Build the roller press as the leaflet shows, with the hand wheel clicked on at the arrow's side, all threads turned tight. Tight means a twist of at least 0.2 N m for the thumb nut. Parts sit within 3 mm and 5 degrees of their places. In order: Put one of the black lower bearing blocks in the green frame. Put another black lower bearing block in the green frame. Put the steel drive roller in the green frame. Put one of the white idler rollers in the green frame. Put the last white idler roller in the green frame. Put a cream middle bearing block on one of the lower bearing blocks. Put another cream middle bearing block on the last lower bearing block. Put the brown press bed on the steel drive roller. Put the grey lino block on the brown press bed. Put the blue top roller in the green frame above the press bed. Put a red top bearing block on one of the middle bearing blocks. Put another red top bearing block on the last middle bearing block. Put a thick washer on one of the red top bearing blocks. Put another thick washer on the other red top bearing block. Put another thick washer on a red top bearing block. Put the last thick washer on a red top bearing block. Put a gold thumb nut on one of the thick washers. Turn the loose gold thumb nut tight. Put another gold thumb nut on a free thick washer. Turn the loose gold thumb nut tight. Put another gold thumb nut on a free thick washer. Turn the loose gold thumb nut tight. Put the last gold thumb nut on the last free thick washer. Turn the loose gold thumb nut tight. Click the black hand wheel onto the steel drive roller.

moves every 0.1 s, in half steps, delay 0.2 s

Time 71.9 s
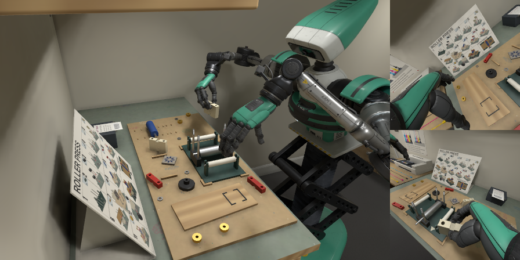C528 R518609508527587459416501446012t515531624i524558626m506559625r490542557l478541551e567583613 L533593401501600500594499535096t515512623i521394624m504394625r488393622l472396602e621589378

R540440394498520501500
R538448399500520500500
R529496420499516498500
R519544446497510499500e470494456
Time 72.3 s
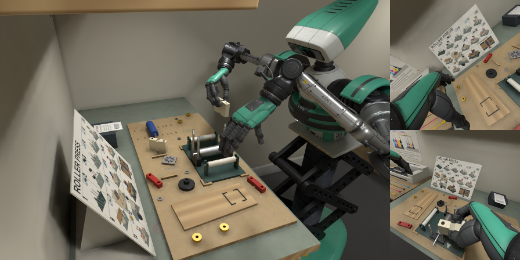C528 R526597485520587455409500459012t515531624i525558626m506559625r490543556l478542551e552575600 L533594401501600500594500535096t515512623i521394624m504394625r488393622l472396602e621589378

R510556476
R504536494500502500500
R501516502
hold
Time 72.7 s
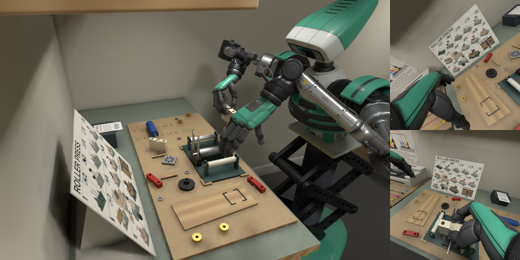C528 R530601472517587453406500466012t515531624i525558626m506559625r490543556l478542551e544572589 L533594401501600500594499535096t515512623i521394624m504394625r488393622l472396602e621589378

hold
hold
hold
hold
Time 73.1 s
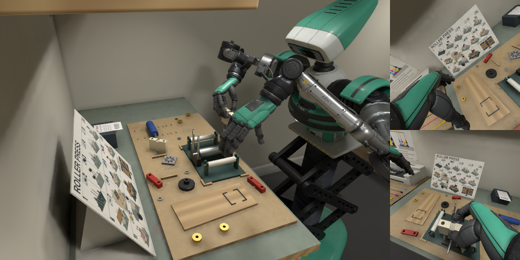C528 R530603473517587453406500467012t515531624i525558626m506559625r490543556l478542551e544572589 L533594401501600500594500535096t515512623i521394624m504394625r488393622l472396602e621589378

R501498502
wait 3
R501500502498504501500
R501504502496510500500
R501506502495510498500
R501508502
